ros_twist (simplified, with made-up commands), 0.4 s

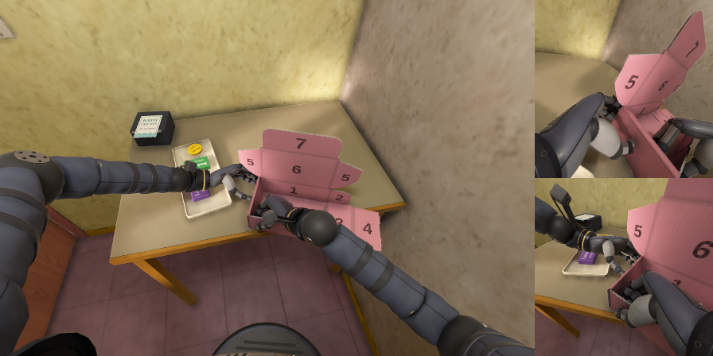R 435 47 839, -7 53 -84, 99 17 2, 5, tips 15 33 125, 20 54 124, 3 53 124, -12 49 120, -27 53 109. L 531 66 854, -36 -84 -42, -90 42 -8, 57, tips 12 -17 124, 21 -91 125, 4 -87 125, -12 -85 122, -27 -83 110. Base. Head 3 52. Camera 125 5 1442, 61 4 -79, 6 -100 0

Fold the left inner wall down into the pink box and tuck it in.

right_twist: {linear: {x: 0.011, y: 0.004, z: -0.002}, angular: {x: -0.07, y: -0.25, z: -0.04}}
right_gripper: {position: 0.046}
right_thumb: {thumb_x: 0.000, thumb_y: -0.053, thumb_z: 0.001}
right_index: {index_x: 0.001, index_y: 0.067, index_z: 0.001}
right_middle: {middle_x: 0.004, middle_y: 0.044, middle_z: 0.003}
right_ring: {ring_x: -0.003, ring_y: 0.058, ring_z: 0.005}
right_little: {little_x: 0.000, little_y: 0.048, little_z: 0.000}
left_twist: {linear: {x: 0.000, y: 0.000, z: 0.000}, angular: {x: 0.00, y: 0.00, z: 0.00}}
left_gripper: {position: 0.056}
left_thumb: {thumb_x: 0.001, thumb_y: 0.004, thumb_z: 0.002}
left_index: {index_x: 0.000, index_y: -0.003, index_z: -0.001}
left_middle: {middle_x: 0.000, middle_y: -0.003, middle_z: 0.002}
left_ring: {ring_x: 0.000, ring_y: 0.000, ring_z: 0.000}
left_little: {little_x: 0.000, little_y: 0.000, little_z: 0.000}
cmd_vel: {linear: {x: 0.000, y: 0.000}, angular: {z: 0.000}}
head: {pan: 0.00, tilt: 0.00}
